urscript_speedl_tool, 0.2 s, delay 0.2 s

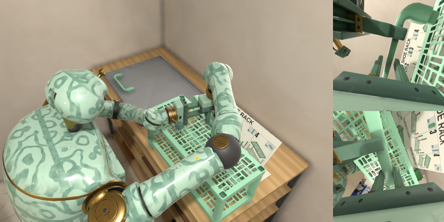R 168 686 689, 0 100 0, 95 0 31, 24. L 142 682 757, 95 -2 31, 1 100 1, 32. Base. Camera 1825, -1 68 73, 100 1 0

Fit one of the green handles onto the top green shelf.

speedl(in_tool([0.001, 0.003, -0.006, 0.00, 0.00, 0.00]), a=5) # right
rq_move(223) # right
speedl(in_tool([0.002, 0.002, -0.034, 0.00, 0.00, 0.00]), a=5) # left
rq_move(181) # left
set_base([0.000, 0.000, 0.00])
